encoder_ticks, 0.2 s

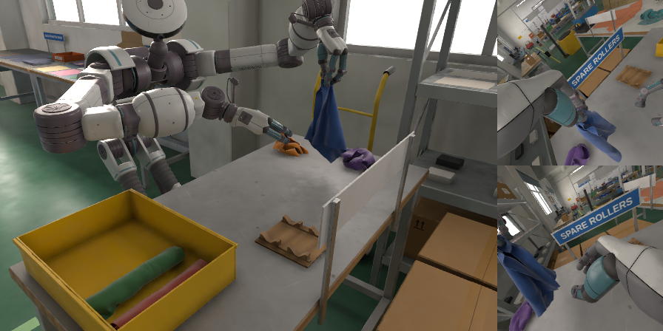R joints 115 50 -86 123 29 -54 137, 765 -5 1060, 34 78 -52, 92 -40 0, 40, tips 21 28 153, 30 88 154, 6 88 154. L joints 128 38 -68 87 77 -84 27, 848 139 1223, 0 0 -100, -93 36 0, 0, tips 22 -46 154, 33 -63 155, 5 -58 153. Torso joints 380. Base. Camera 1386 -961 1465, -56 71 -42, 78 62 1
3358,2615,1069,3450,2376,1438,3612,40,21,28,153,30,88,154,6,88,154,3506,2486,1280,3042,2925,1090,2352,0,22,-46,154,33,-63,155,5,-58,153,380,0,0,2048

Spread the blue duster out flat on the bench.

3348,2608,1075,3455,2352,1421,3643,41,21,27,153,30,88,154,6,88,154,3508,2485,1278,3042,2920,1088,2363,0,25,-80,140,28,-42,146,7,-50,149,379,0,0,2048
